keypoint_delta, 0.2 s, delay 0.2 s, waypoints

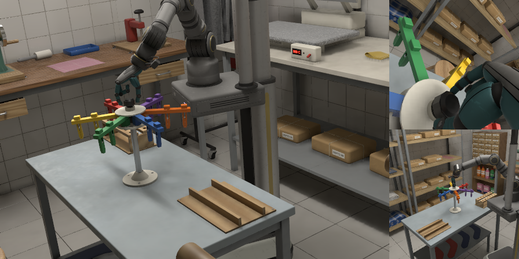R -257 495 1630, 0 100 1, -99 0 -14, 27, tips 11 12 104, 13 66 106, 6 37 54. Base. Camera 775, -3 35 94, 100 9 0

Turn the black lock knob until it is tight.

R503503500476498541524500462t501499500i500501500m500499508 B500499500
